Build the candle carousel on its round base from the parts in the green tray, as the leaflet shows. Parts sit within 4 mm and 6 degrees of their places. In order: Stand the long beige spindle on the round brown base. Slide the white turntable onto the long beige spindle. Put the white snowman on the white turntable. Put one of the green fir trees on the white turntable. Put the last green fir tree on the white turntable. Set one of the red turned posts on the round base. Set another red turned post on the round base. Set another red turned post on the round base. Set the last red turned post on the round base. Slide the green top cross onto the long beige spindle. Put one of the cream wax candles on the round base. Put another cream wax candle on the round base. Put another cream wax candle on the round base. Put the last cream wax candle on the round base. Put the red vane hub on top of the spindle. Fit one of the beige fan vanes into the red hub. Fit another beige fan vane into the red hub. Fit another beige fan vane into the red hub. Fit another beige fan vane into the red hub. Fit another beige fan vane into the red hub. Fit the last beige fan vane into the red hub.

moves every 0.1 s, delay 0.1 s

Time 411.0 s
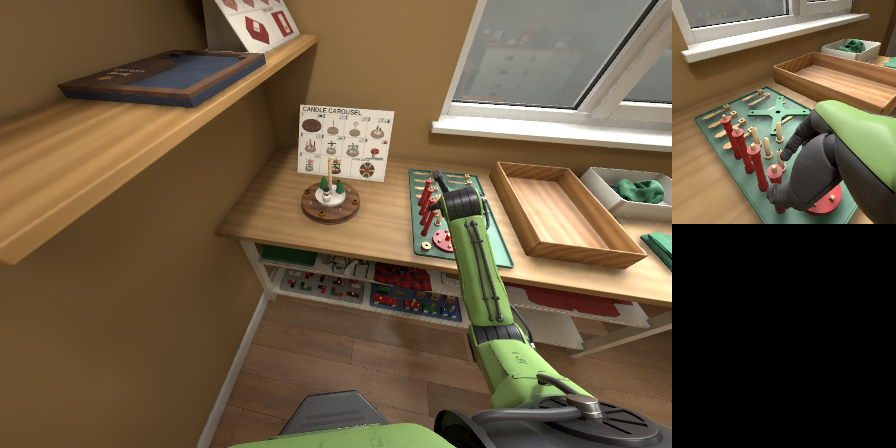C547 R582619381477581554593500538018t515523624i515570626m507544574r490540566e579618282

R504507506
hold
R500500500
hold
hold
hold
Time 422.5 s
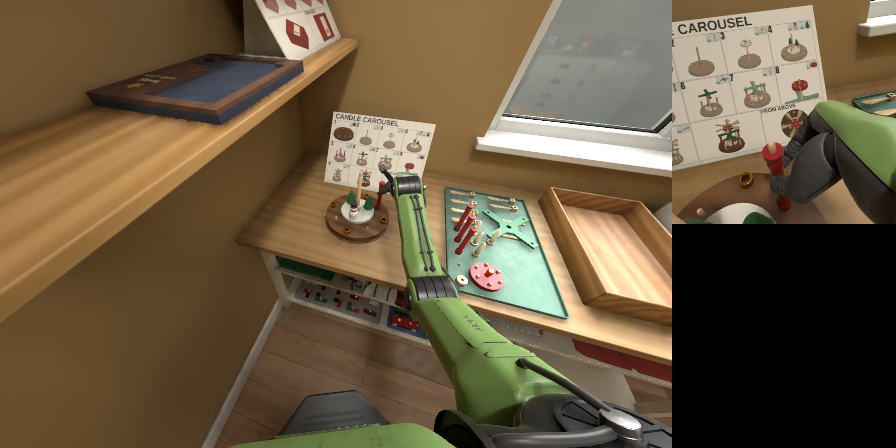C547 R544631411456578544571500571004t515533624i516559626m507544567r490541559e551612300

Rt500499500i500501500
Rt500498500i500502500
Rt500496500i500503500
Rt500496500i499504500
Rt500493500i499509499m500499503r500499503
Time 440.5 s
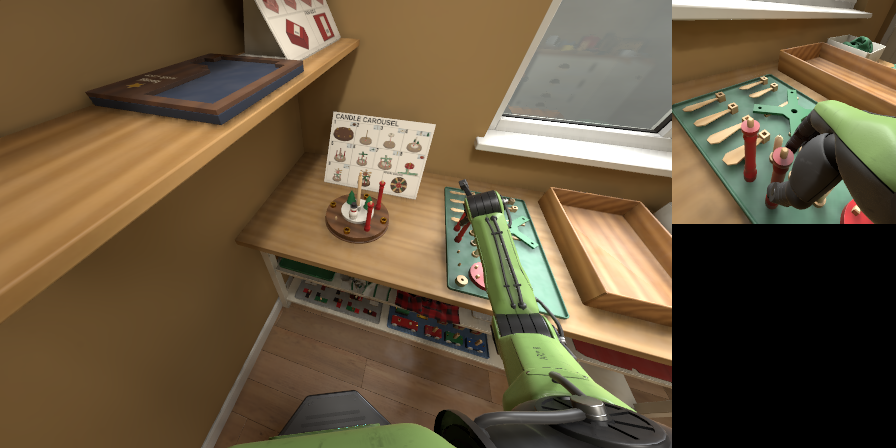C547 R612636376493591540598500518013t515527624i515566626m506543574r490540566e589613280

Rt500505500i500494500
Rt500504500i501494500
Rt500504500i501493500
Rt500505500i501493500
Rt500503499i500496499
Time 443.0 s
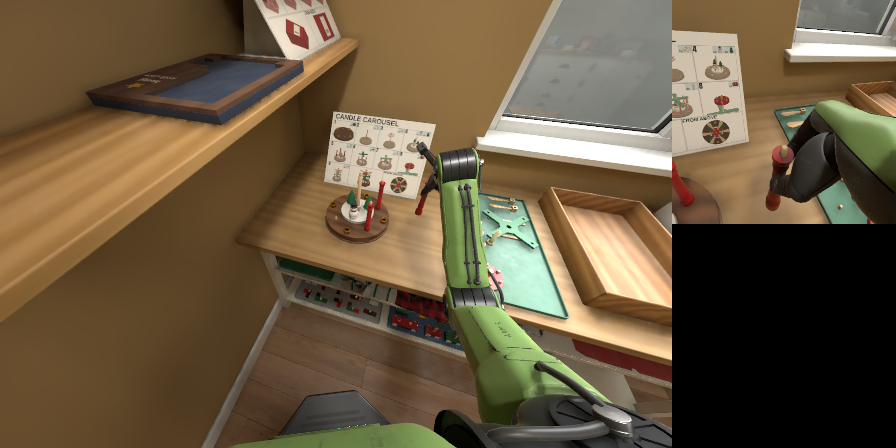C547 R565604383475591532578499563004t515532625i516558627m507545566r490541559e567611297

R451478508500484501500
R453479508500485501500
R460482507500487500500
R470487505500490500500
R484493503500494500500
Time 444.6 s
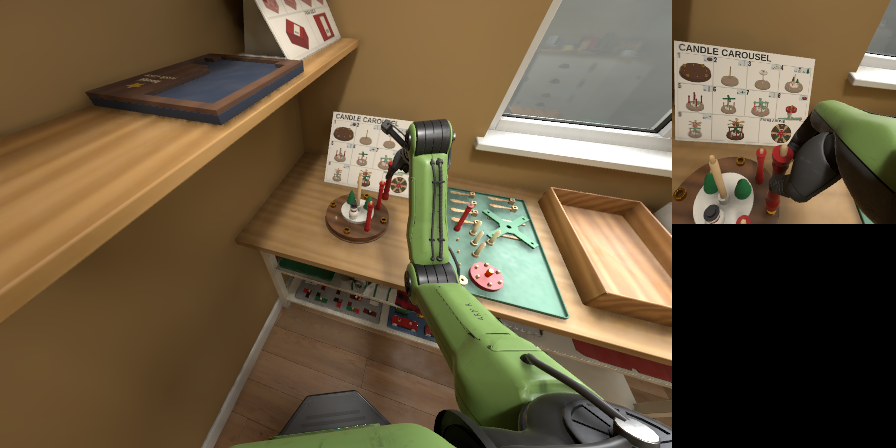C547 R542594386467591524558500581004t515532625i516558627m507545566r490541559e551606305

B504500518
R499500500 B508500537
B511501553
R498501502 B512501560
R498500501 B512501556
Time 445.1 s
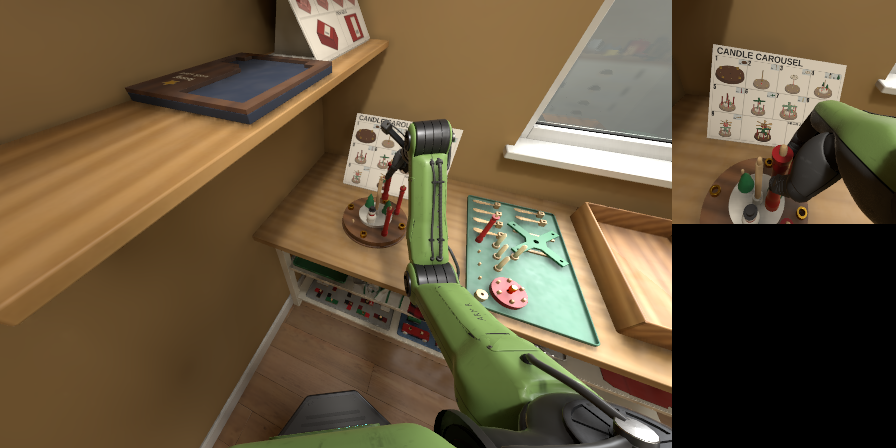C547 R542594386467591524558500581004t515532625i516558627m507545566r490541559e551606305

R500499499 B509500543
B505500525
hold
R502499498
hold
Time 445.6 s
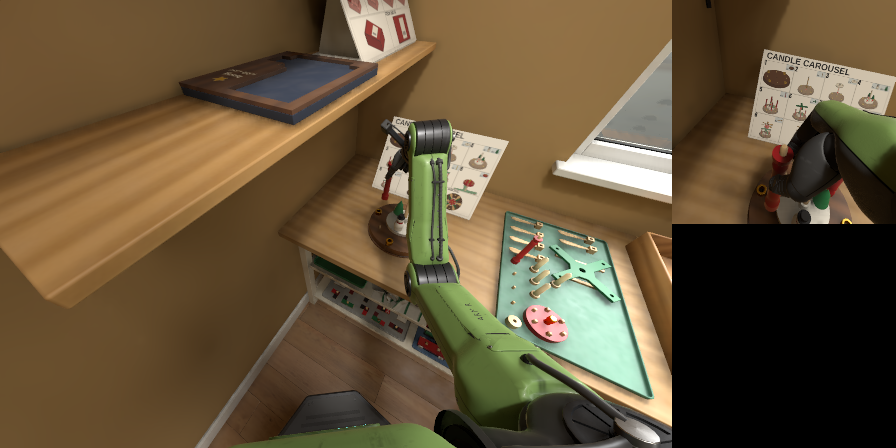C547 R542594386467591524558499581004t515532625i516558627m507545566r490541559e551606306

hold
hold
hold
R500502500
R500512499
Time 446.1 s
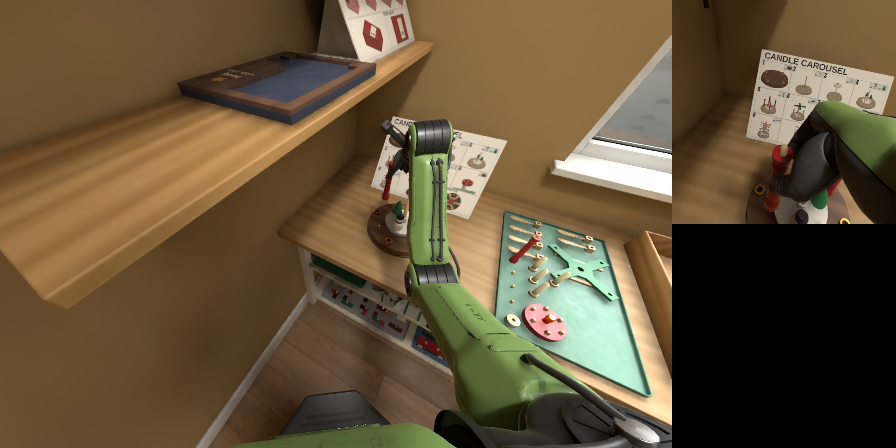C547 R542595386467591524558499581004t515532625i516558627m507545566r490541559e551606305

R499524499
R499536500
R498544500
R499548499
R499546499500500501500
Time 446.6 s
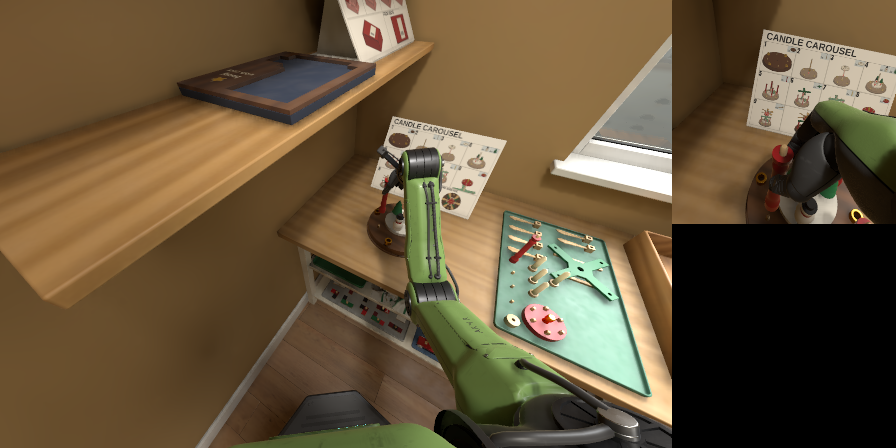C547 R542613386467591524558500582004t516532625i516558627m507545566r490541559e551616296

R500538500
R500528500
R500515500
hold
hold
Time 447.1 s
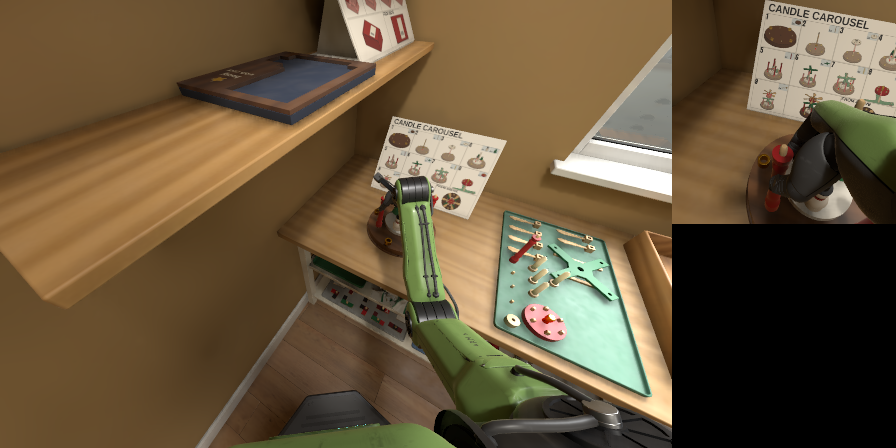C547 R541626386466591524558500582004t516532625i516558627m507545566r490541559e552621291

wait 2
R500500500500499499500
R500501500
R500504500t500507499i502490497
R500507500
R500505500
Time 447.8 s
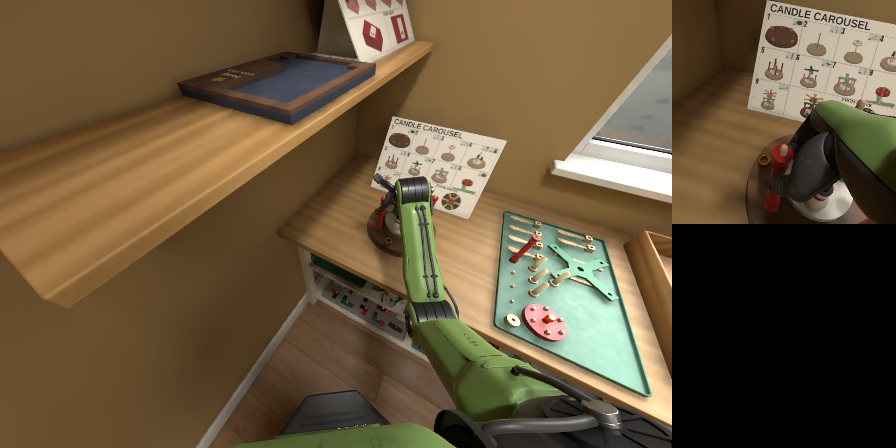C547 R542627386466591524557500582005t515531625i516558626m507544566r490541559e552621290

R500503500500500500500
Rt501509497i501493497
R500501500
R500502500
R500505500501501501500
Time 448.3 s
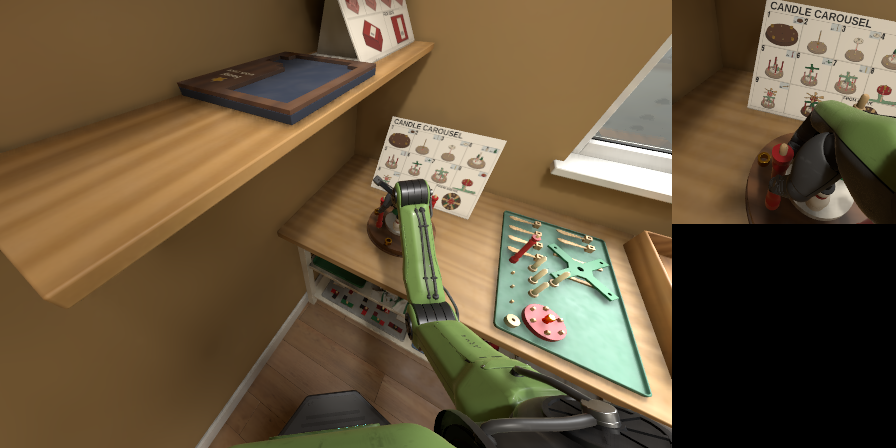C547 R542628386466591524557500582004t515532625i516557626m507544566r490541559e552621290

R501509499501502502500
R501507499
hold
hold
R500499502500499499500
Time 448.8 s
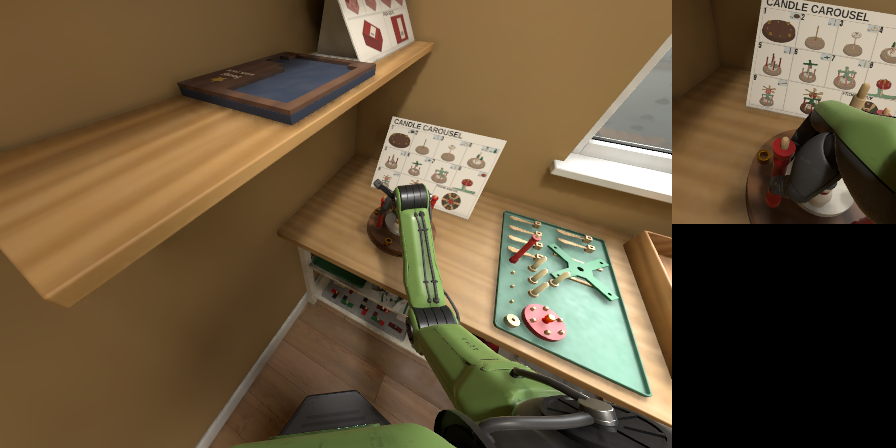C547 R542630386465590525559500581004t515532625i516557626m507544566r490541559e552622288

R500497503500498498500
hold
hold
R499499500
hold
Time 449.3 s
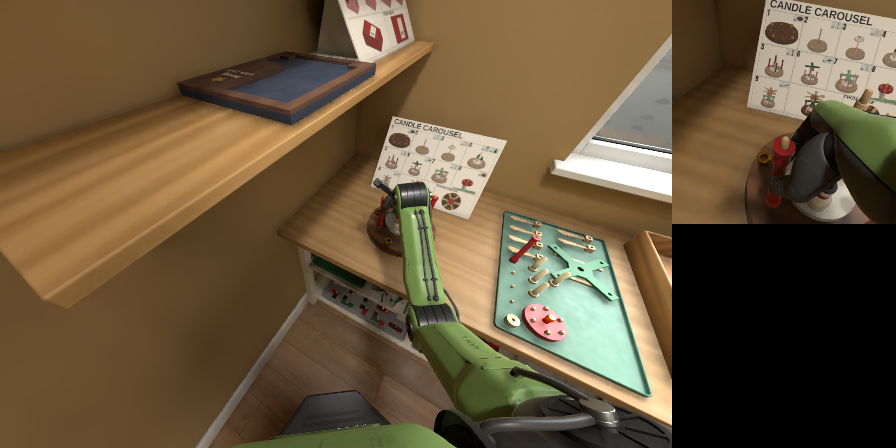C547 R542629387466591525557499582004t515532625i516558626m507544566r490541559e552622289

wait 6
R499499500501499500500
R500500500502499499500
R500502500
R500504500
R499505500
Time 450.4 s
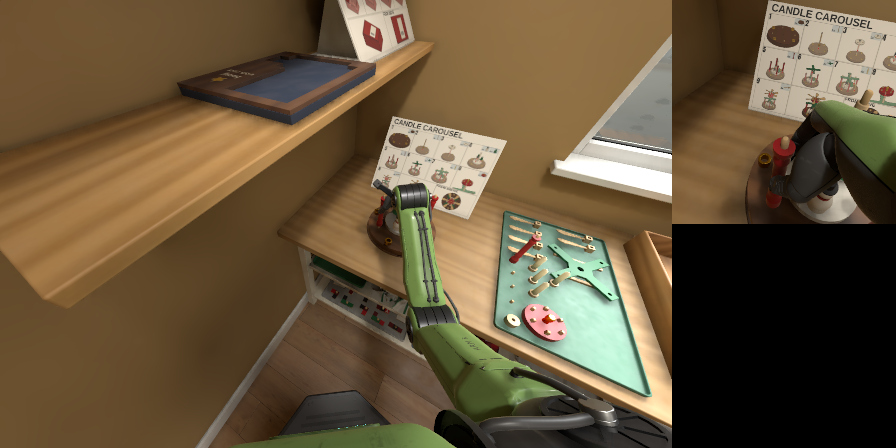C547 R542630387467591526556497583004t515532625i516558626m507544566r490541559e552622288

R500505499
hold
R500500500
hold
hold
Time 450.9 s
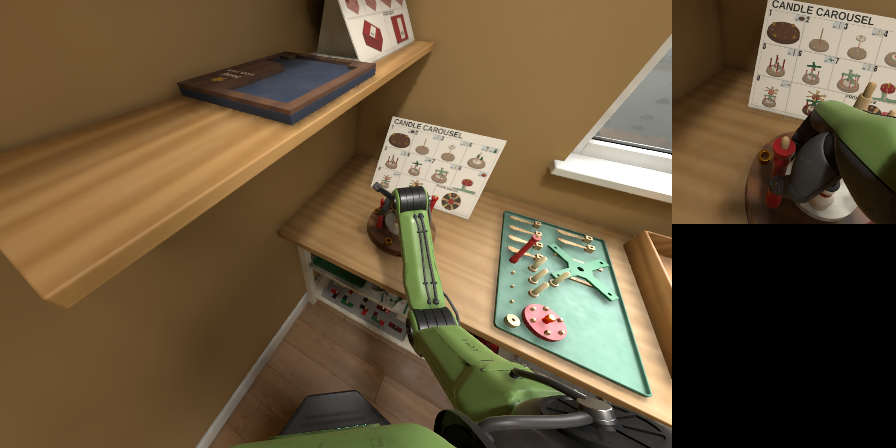C547 R542631387467591526556497583004t515532625i516558626m507544566r490541559e552623288

R500503500t502508498
R500507500500499500500
hold
hold
hold
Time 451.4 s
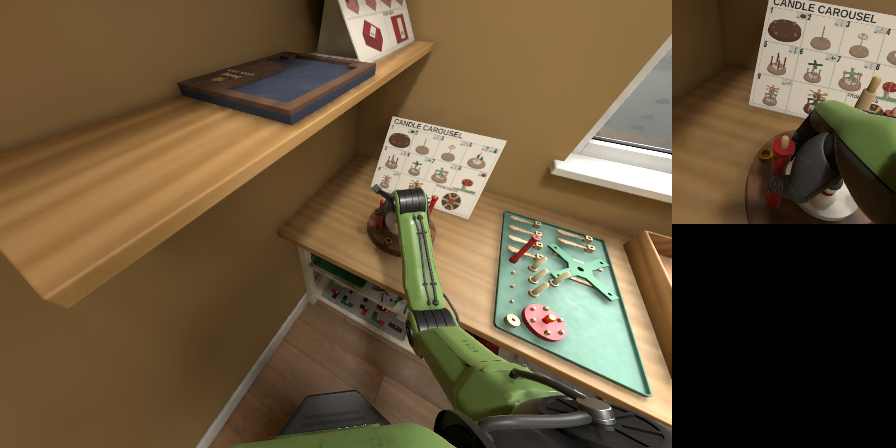C547 R542633387467591526556497583004t516532625i516558626m507544566r490541559e552623287

R500500500500500500500t501506499i501494499
Rt500502500i500498500
Rt500499500i500501500
Rt500498499i500502499
Rt500497499i500503499
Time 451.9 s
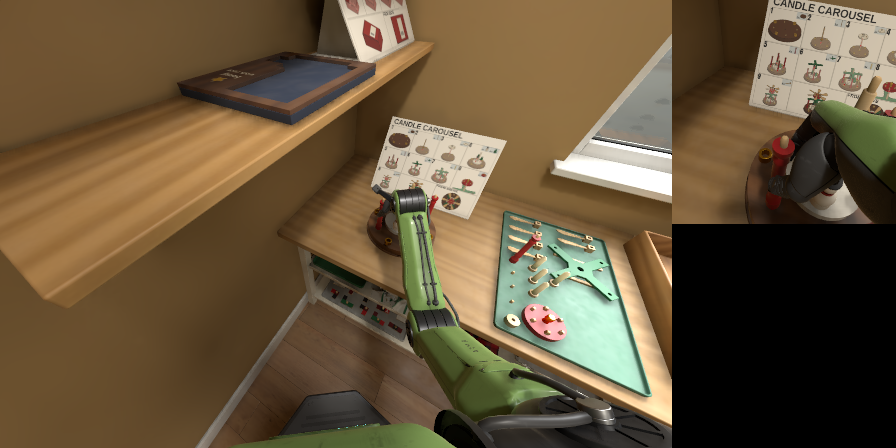C547 R542633387467591526556497583007t516530625i516559626m507544566r490541559e552623287

Rt500496500i499504500
Rt500492500i499510500m500500502r500499503
Rt499495500r500499505
Rt499498500m500498505r500499505
Rr500500504
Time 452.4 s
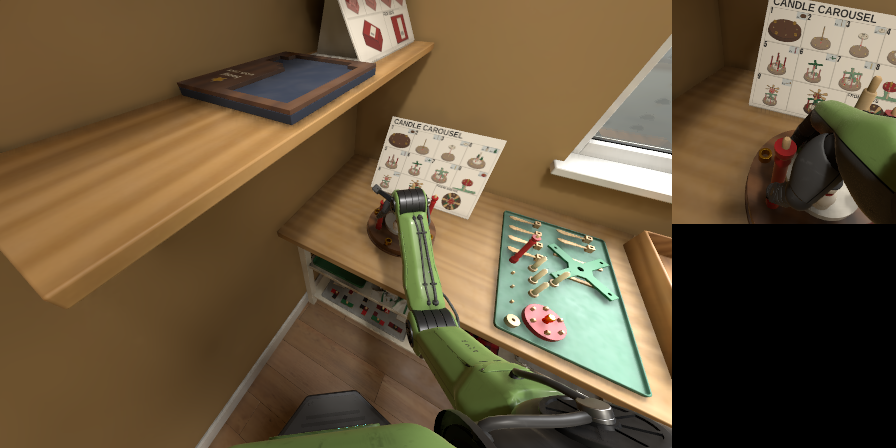C547 R542633387467591526556497583018t515523624i515569626m507544569r490540564e552623287

R500499500m500499504
R500492500
R500483500m500500502
R499470500m500501502
R500459500500501500500
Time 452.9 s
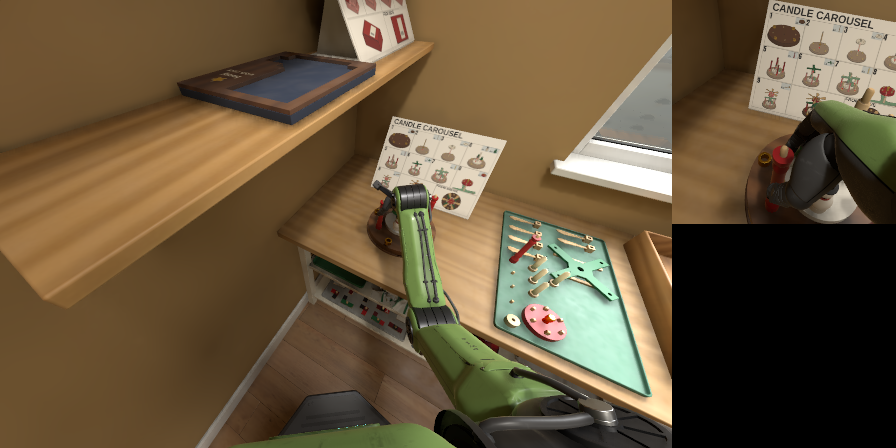C547 R542626387467591526556497583018t515524624i515570626m507543573r490540566e552621290

R503451503500502500500
R508449507499504500500
R519458517499506500500
R531470526499509500500
R539484533499510500500
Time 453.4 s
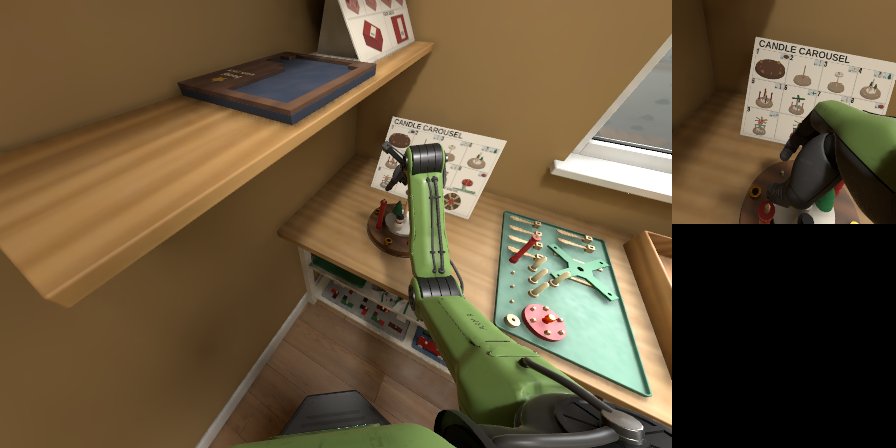C547 R549604393469591528563498578018t515524624i515570626m507543574r490540566e555608303

R542494535499509500500
R543499536499508500500
R542500534499507500500
R536500528500505500500
R528500521501504500500
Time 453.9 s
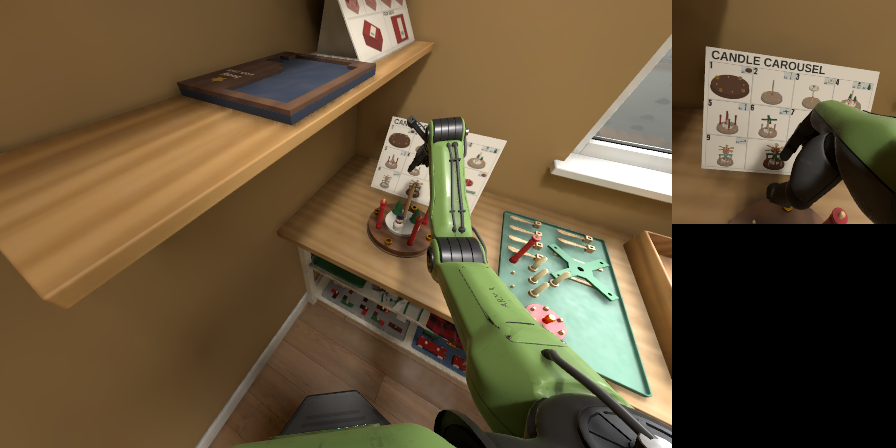C547 R570602411472592529573500569018t515524624i515570626m507543574r490540566e562591313

R516500511501502500500
hold
hold
hold
B499500497
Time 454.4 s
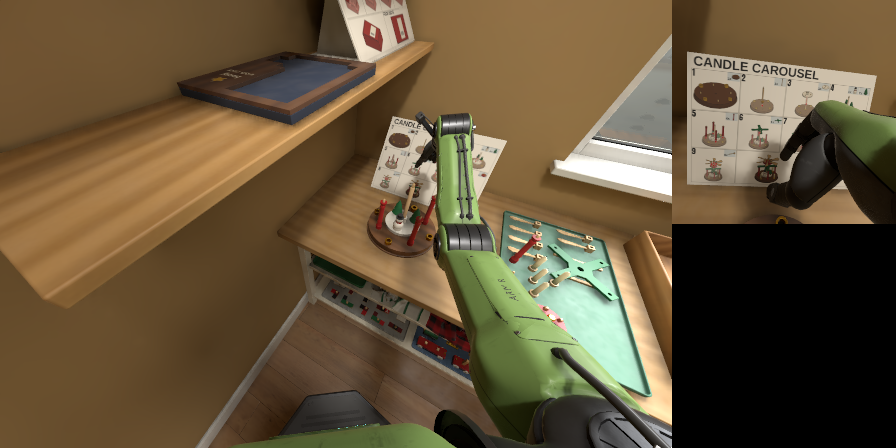C547 R574602414473591530574500567018t515524624i515570626m507543574r490540566e563588314

B498500486
B495500469
R502500499 B492500452
B490501440
R502499498500500500500 B489501431
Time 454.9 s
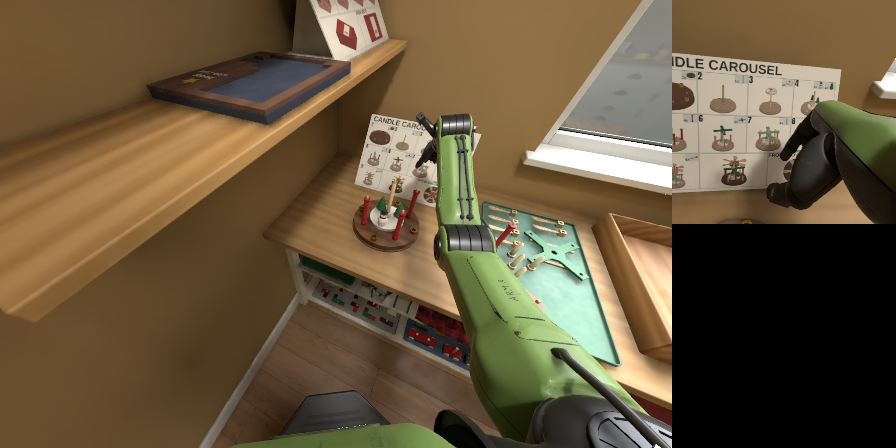C547 R574603414473591530574500567018t515524624i515570626m507543574r490540566e563588314

B488501427
R500499500 B488501427
B489501431
B490501439
R499500500 B491500451
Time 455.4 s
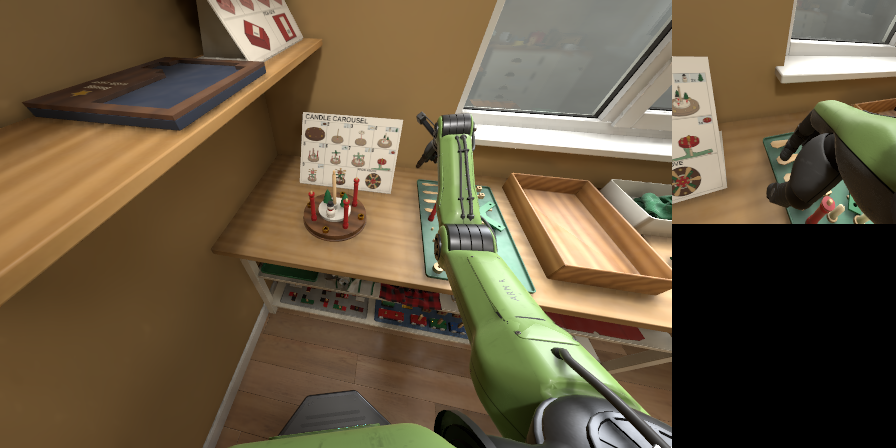C547 R574602414473591530574500567018t515524624i515570626m507543574r490540566e563588314

R498500501 B494500465
B497500481
R498501501
hold
R499500500
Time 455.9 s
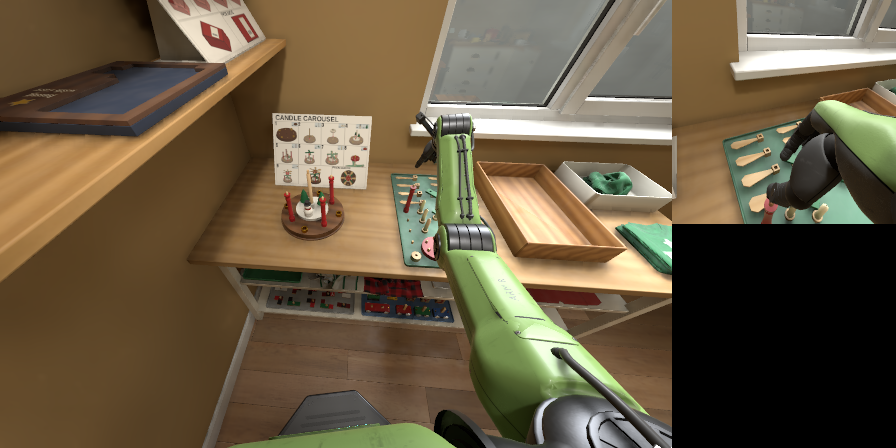C547 R574603414473591530574500567018t515524624i515570626m507543574r490540566e563588314

hold
hold
R500500500
hold
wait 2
R500510500
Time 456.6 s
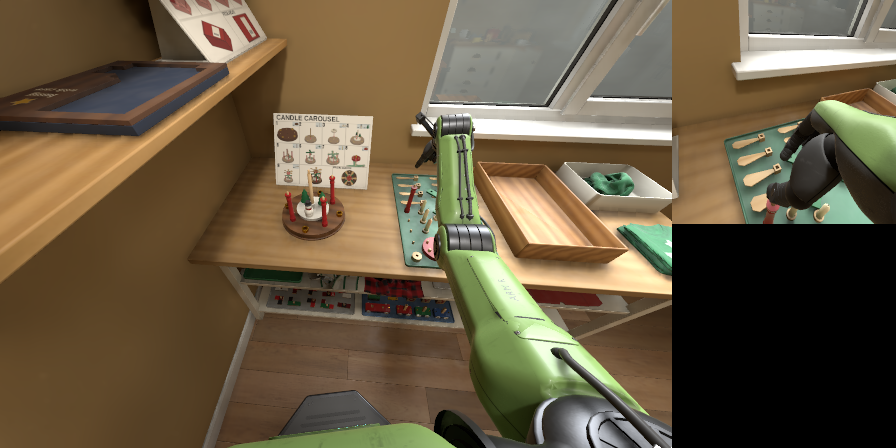C547 R574603414473591530574500567018t515524624i515570626m507543574r490540566e563588314

R500522500
R500533499
R500536500
R500533499
R500525499
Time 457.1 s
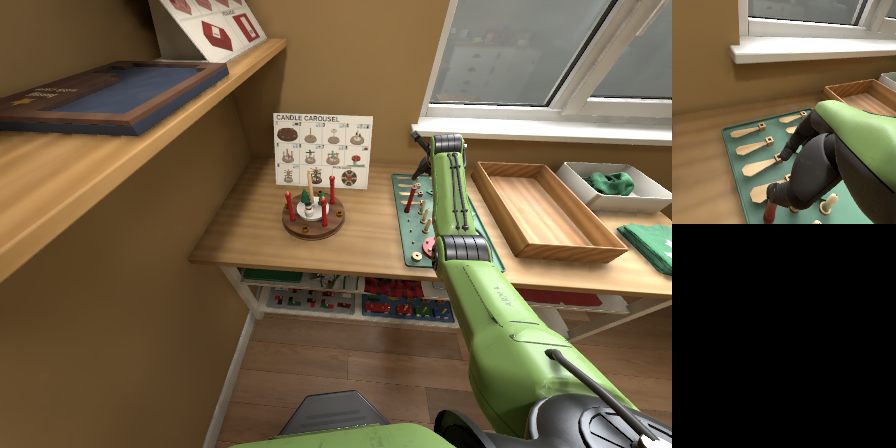C547 R574618414473591530574500567018t515524624i515570626m507543574r490540566e563594311

R500513500
hold
hold
hold
hold
R501512499
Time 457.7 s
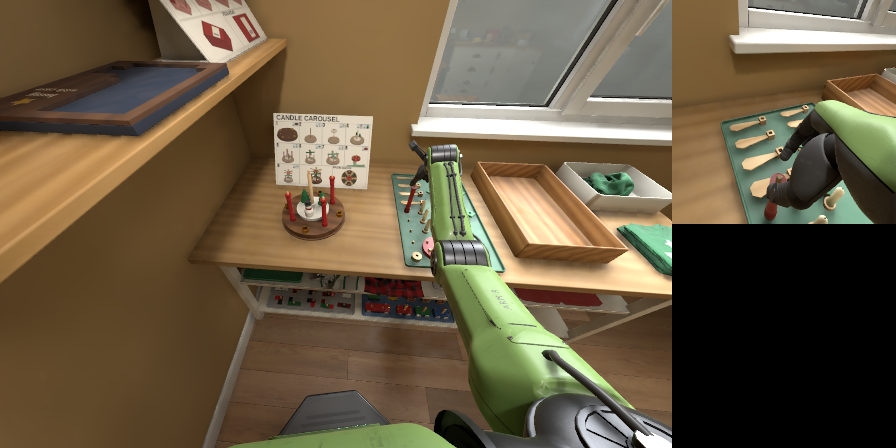C547 R574621414473591530574500567018t515524624i515570626m507543574r490540566e563595310

R501523499
R501528500
R501524501
R500515500
R500505499
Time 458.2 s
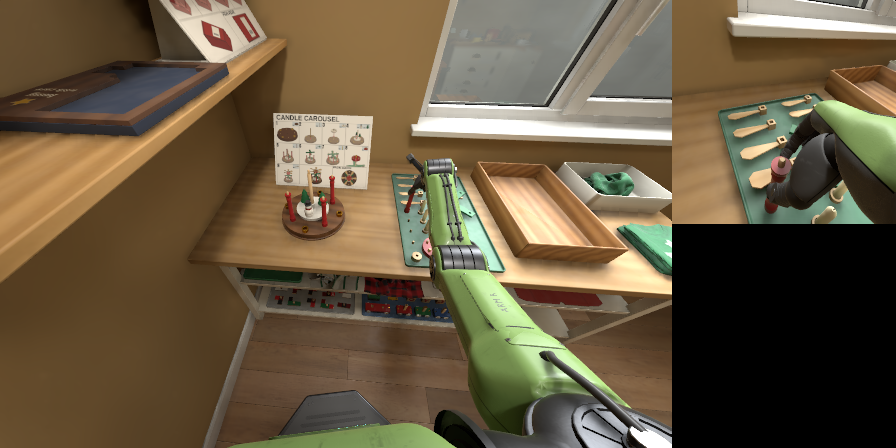C547 R574633414473591530574500567018t515524624i515570626m507543574r490540566e562598309

hold
R500500500500500500500
hold
hold
R500507500
R500513500500499500500t500505500i500496500
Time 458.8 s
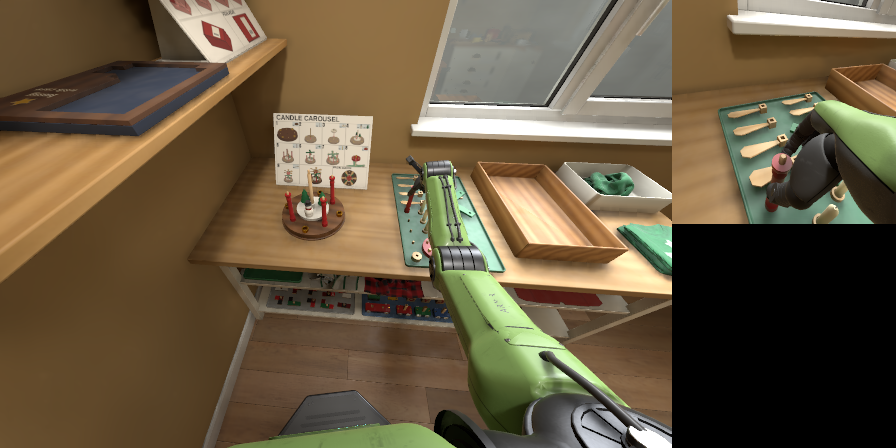C547 R574633414473591530574500567018t515524624i515570626m507543574r490540566e562598309

R500511500i500495500
R500504500t500505500i500495500
Rt500505500i500494500
Rt500504500i500495500
Rt500504500i500494500
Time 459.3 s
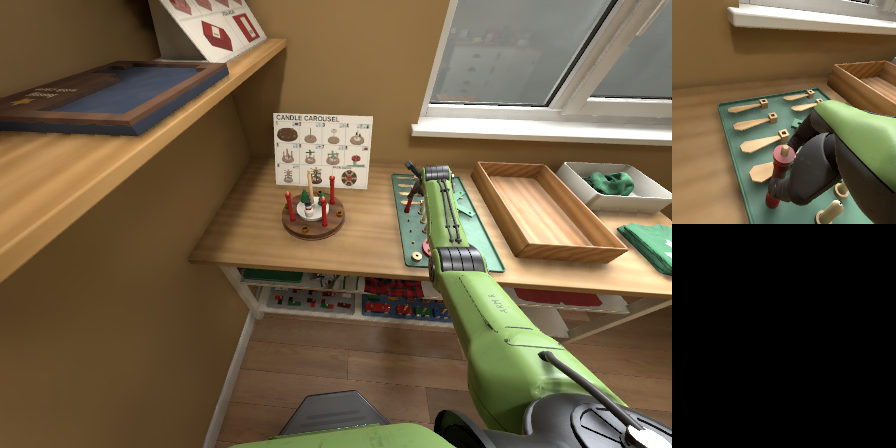C547 R574637414473591530573500568008t515531625i515563626m507544574r490540566e562599309

Rt500505500i501494500
Rt500501500i500497500
Rt500505498i501495498m500500499r500500499
Rt500506498i501494498m500500497r500500497
Rt500509498i501492498
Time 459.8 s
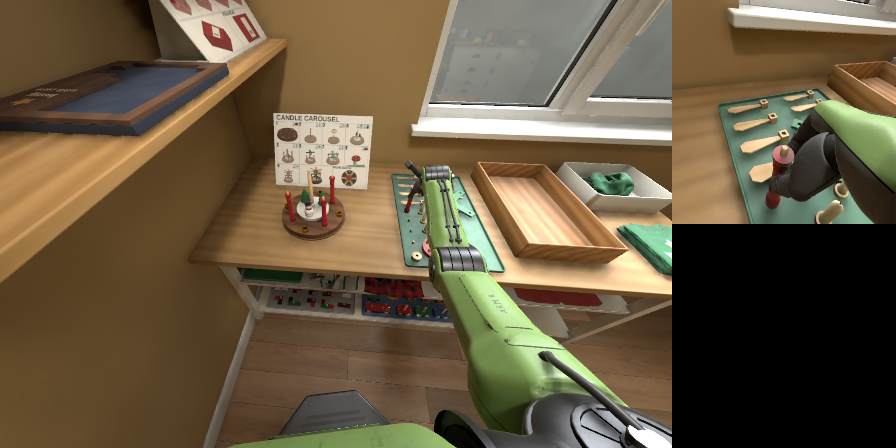C547 R574637414473591530573500568004t515532625i516560626m507544574r490540565e562599309

Rt501508498m500500497r500500497
Rm500500497r500500497
Rm500500497
hold
R500499500m500500497r500501498
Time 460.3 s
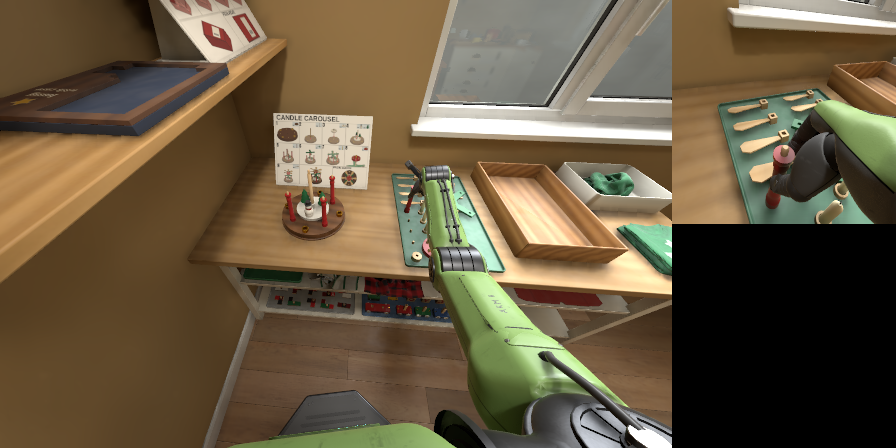C547 R574637414473591530573500568004t515533625i516559626m507544569r490541561e562599309

R500493500500500500500
R499485500
R496475498
R491468495
R479469489500498500500
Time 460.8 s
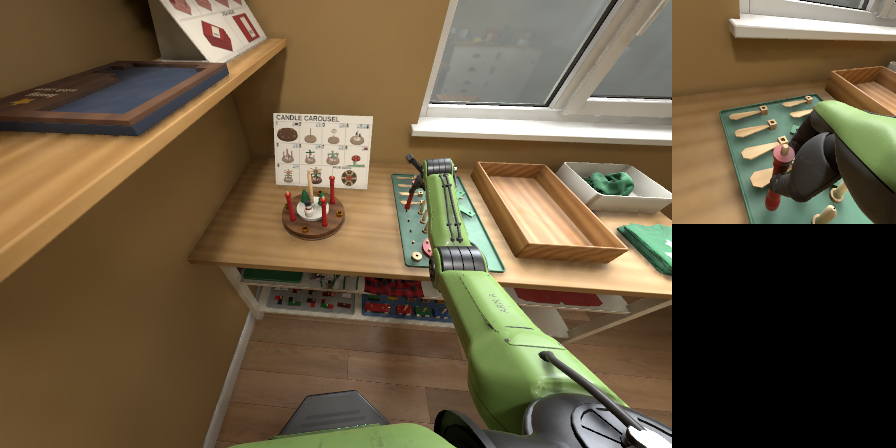C547 R573627413473591530574500568004t515533624i516559626m507544566r490542559e562598309

R466474483500495500500
R459479479500493500500
R457479478500491500500
R456479478499490500500
R456479478499490500500
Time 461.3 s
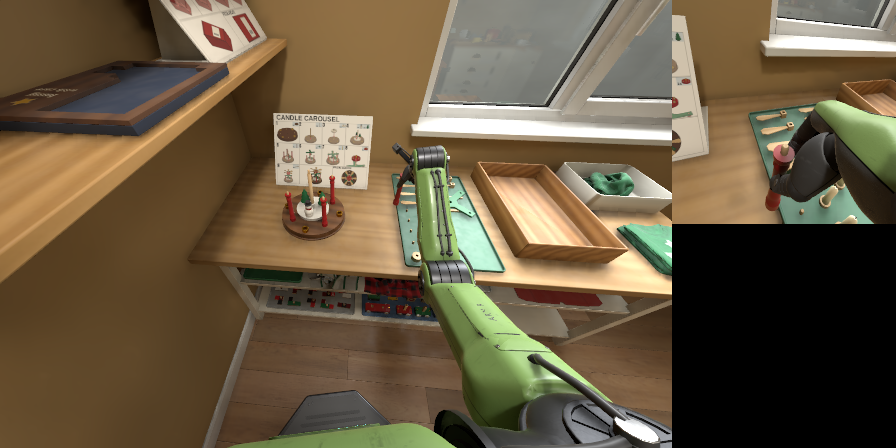C547 R554615402470591527565499576004t515533624i516559626m507544566r490542559e556606305

R456478479500489500500
R456478479500489500500
R456478479499488500500
R456478478499487500500
R456478479500487500500
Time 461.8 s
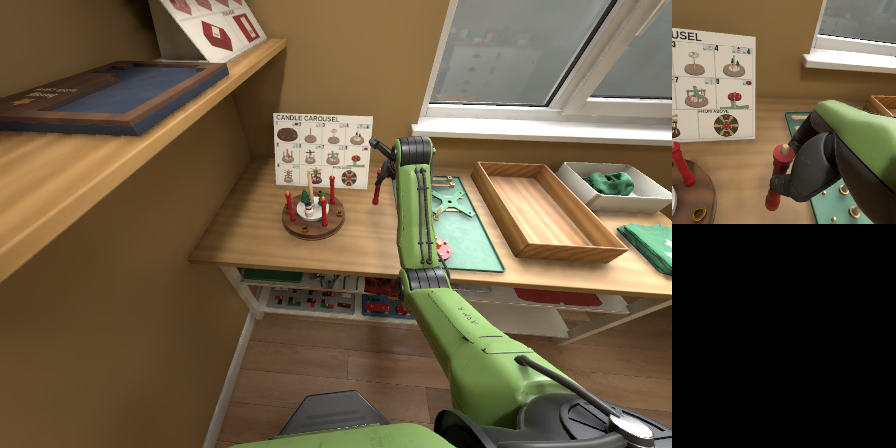C547 R532603390465591520548499588004t515533624i516559626m507544566r490542559e544608304

R456478479500487500500
R457479479499486500500
R459480480499486500500
R466483484500489500500
R475487488500492500500
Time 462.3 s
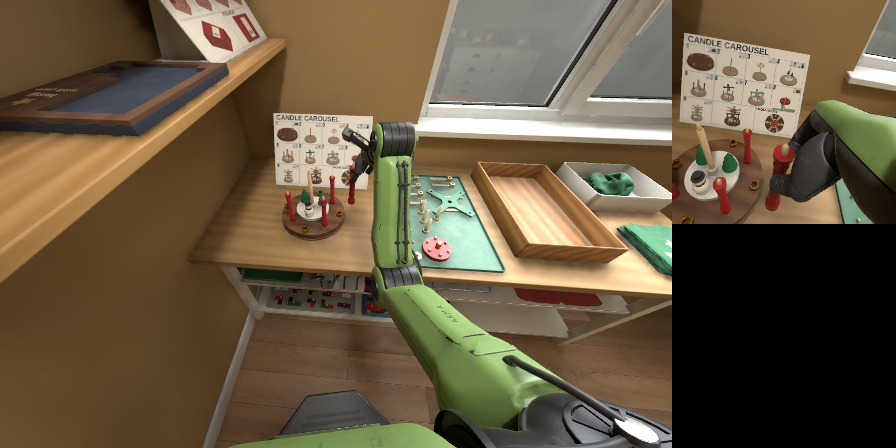C547 R511592380461591512526499597004t515533624i516559626m507544566r490542559e531606304

R486493493499495500500
hold
hold
R499500500
hold
hold
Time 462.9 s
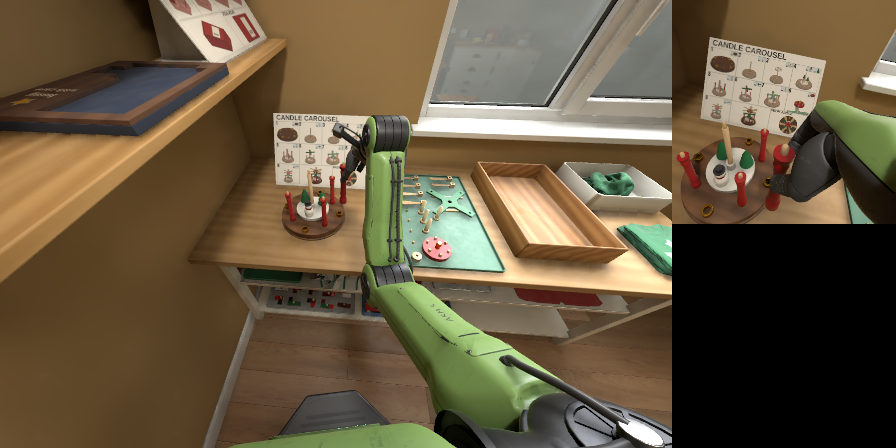C547 R508591378461592509522500598004t515533624i516559626m507544566r490542559e528605305

B501500497
B503500487
B506500472
R502500500 B510500457
B513499445
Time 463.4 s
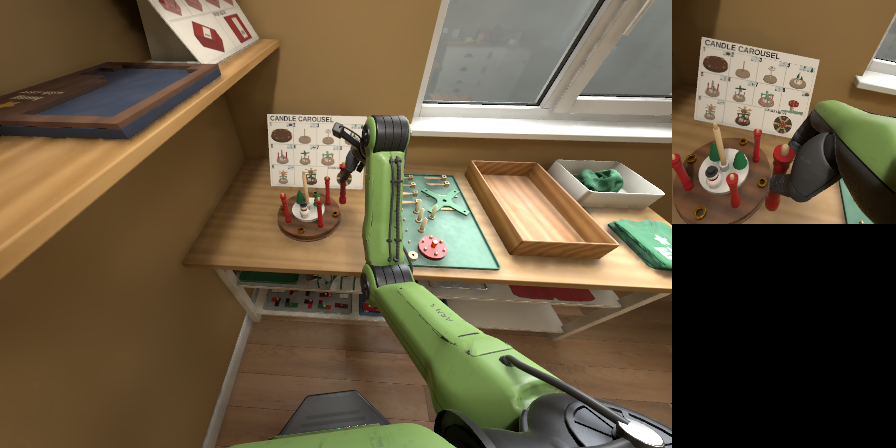C547 R508591378461592509522499598004t515533624i516559626m507544566r490542559e530605305

B514499435
B516499429
R501500499 B517499426
R501500500 B517499425
B516499428
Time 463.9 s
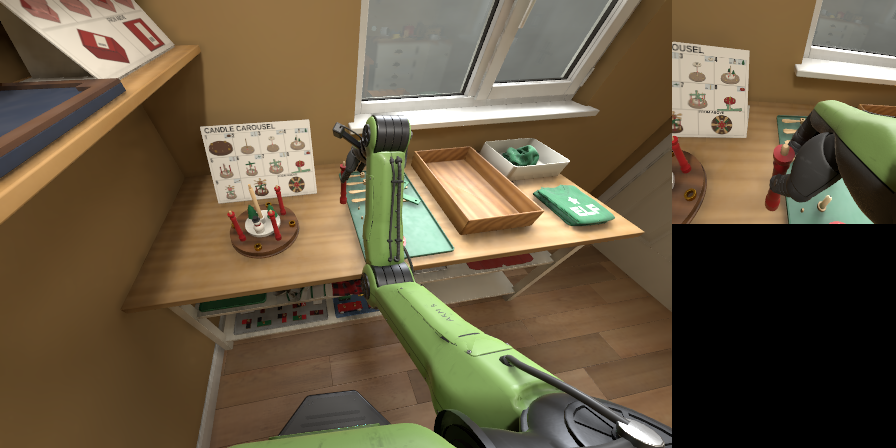C547 R508591378461592509522499598004t515533624i516559626m507544566r490542559e531605305

B515499434
B513499443
B510499455
R499500500 B507499468
B503500484
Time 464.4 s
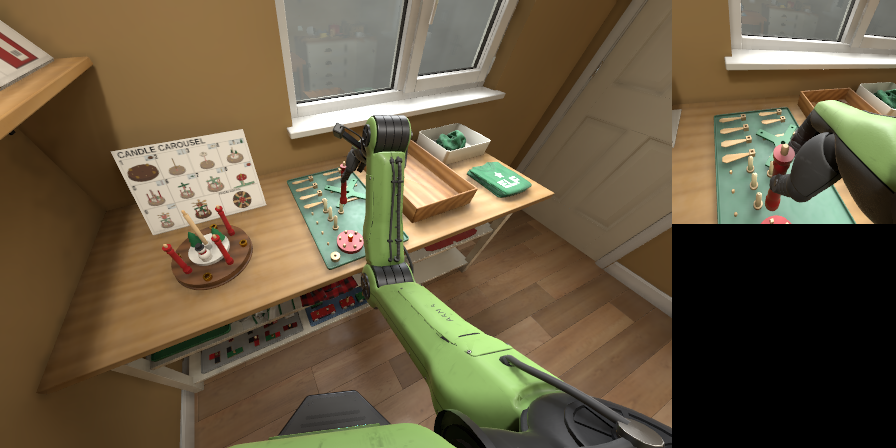C547 R508591378461592509522500598004t515533624i516559626m507544566r490542559e529605304

R498499499 B502500499
R498499499 B504500512
Rt502507498 B507500524
B511500536
R499501502 B515500547
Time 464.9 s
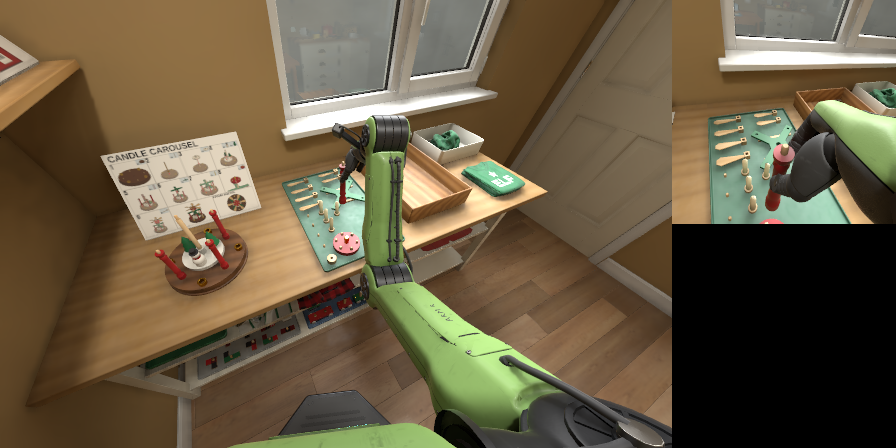C547 R507591378461591509522499598004t516533624i516559626m507544566r490542559e526605306

B518501556
B521501565
R498500500 B523501571
B525501577
B526502582
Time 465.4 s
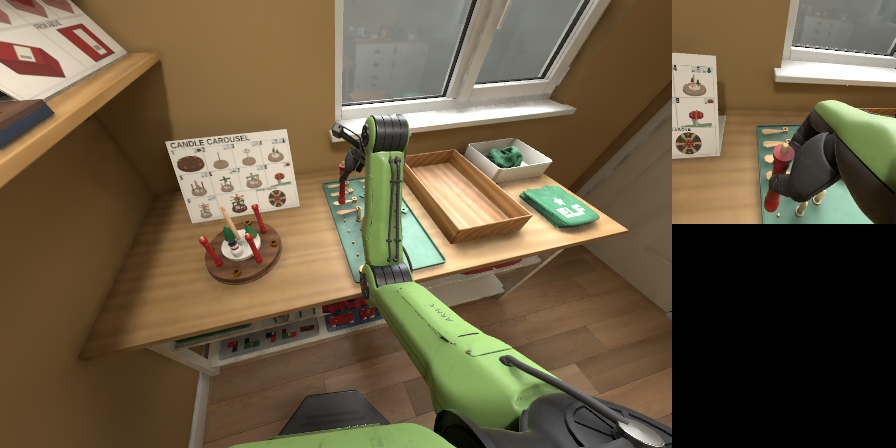C547 R507591378461591509521500598004t516533624i516559626m507544566r490542559e525605307

B526502584
R499500500501500500500 B526502583
B526502581
R500499499500500500500t500507498i501492497 B525502577
B523502572
